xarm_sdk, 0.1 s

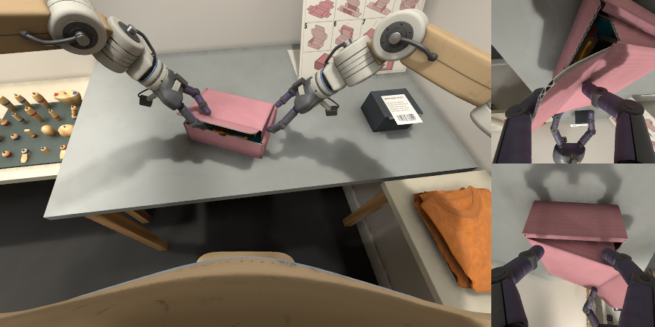R 499 -81 111, 19 54 -82, -95 31 -2, 74, tips 0 -46 146, 0 45 147. L 474 100 134, 7 -52 -85, 99 10 2, 24, tips 0 19 146, 0 -21 146. Base. Head 0 60. Camera 88 0 565, 50 0 -87, 0 -100 0
right.set_servo_cartesian([499.3, -80.8, 111.1, -178.9, 34.8, -107.6])
right.set_gripper_position(502)
right.move_thumb(0.0, -45.7, 146.2)
right.move_index(0.0, 45.3, 146.8)
left.set_servo_cartesian([474.5, 100.3, 134.4, 178.4, 32.0, 95.2])
left.set_gripper_position(161)
left.move_thumb(0.0, 19.3, 145.5)
left.move_index(0.0, -21.2, 146.4)
base.move(0.0, 0.0, 0.0)
head.move(0.0, 59.9)

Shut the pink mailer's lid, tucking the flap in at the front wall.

right.set_servo_cartesian([499.7, -75.4, 101.6, -178.9, 34.8, -107.8])
right.move_thumb(0.0, -45.7, 146.1)
right.move_index(0.0, 45.6, 146.8)
left.set_servo_cartesian([474.4, 100.1, 133.9, 178.7, 31.9, 95.3])
left.set_gripper_position(164)
left.move_thumb(0.0, 20.9, 145.6)
left.move_index(0.0, -21.1, 146.2)
head.move(0.0, 59.8)
